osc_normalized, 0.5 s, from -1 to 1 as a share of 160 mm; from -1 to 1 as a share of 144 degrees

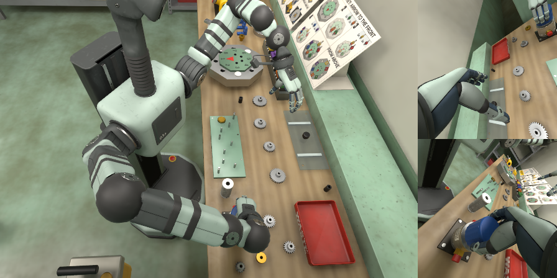R 483 -118 102, 0 -1 -100, -44 90 0, 53, tips 13 6 105, 19 71 105, 4 71 105, -10 66 102. L 421 253 244, 0 -2 -100, -94 34 -1, 81, tips 13 10 103, 18 -89 104, 3 -89 105, -11 -90 102. Base. Camera 504 -369 845, -28 49 -83, 84 54 4

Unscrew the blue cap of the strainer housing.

[0.011, -0.010, 0.004, -0.001, 0.001, 0.443, 0.04, 0.019, -0.068, 0.006, 0.005, 0.057, 0.006, 0.004, 0.029, 0.006, 0.001, 0.010, 0.002, 0.000, 0.000, 0.000, 0.000, 0.000, 0.000, -1.00, 0.000, 0.000, 0.000, 0.000, 0.000, 0.000, 0.000, 0.000, 0.000, 0.000, 0.000, 0.000, 0.000, 0.000, 0.000]
